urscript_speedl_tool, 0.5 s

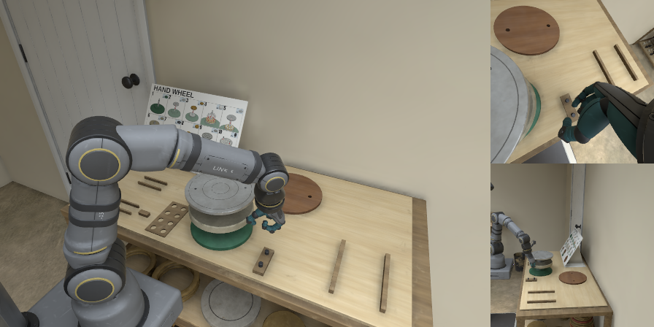R 41 568 571, -55 82 17, 83 54 11, 14, tips 14 21 91, 14 57 91, 5 36 63. Base. Camera 701, 1 55 84, 100 -2 0

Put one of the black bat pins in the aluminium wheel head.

speedl(in_tool([-0.002, 0.040, 0.021, -0.32, -0.32, -0.58]), a=5)
rq_move(211)
set_thumb([0.000, 0.000, 0.000])
set_index([0.000, 0.000, 0.000])
set_middle([0.000, 0.000, 0.000])
set_base([0.000, 0.000, 0.000])
